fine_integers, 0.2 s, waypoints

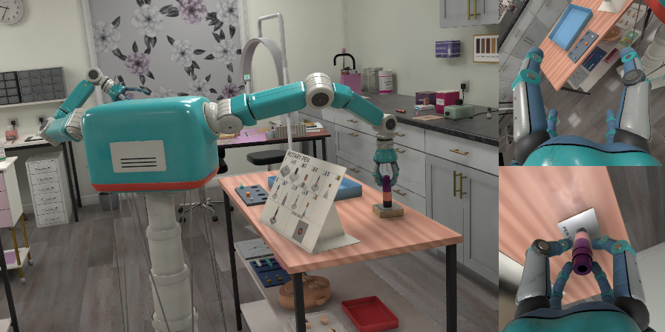R 201 -797 123, 1 -1 -100, -76 -66 0, 42, tips 0 -28 123, 28 0 123, 0 28 123, -28 0 123. L 389 222 434, 9 -76 -64, -96 -23 14, 126, tips 0 73 123, 73 0 123, 0 -73 123, -73 0 123. Base. Camera -1762 -783 658, 95 24 -22, 22 -97 -9
20141,-79654,12263,28559,-13034,233,4183,0,-2770,12311,2770,0,12303,0,2753,12326,-2759,0,12298,38872,22211,43354,19321,-14202,7614,12610,0,7271,12312,7280,0,12308,0,-7280,12308,-7278,0,12309,0,0,0

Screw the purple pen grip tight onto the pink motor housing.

20137,-79567,12243,30819,-5702,166,4004,0,-2575,12310,2558,0,12299,0,2547,12328,-2552,0,12299,38858,22226,43356,19320,-14197,7609,12610,0,7274,12311,7282,0,12307,0,-7281,12307,-7282,0,12307,-13,-1,-1
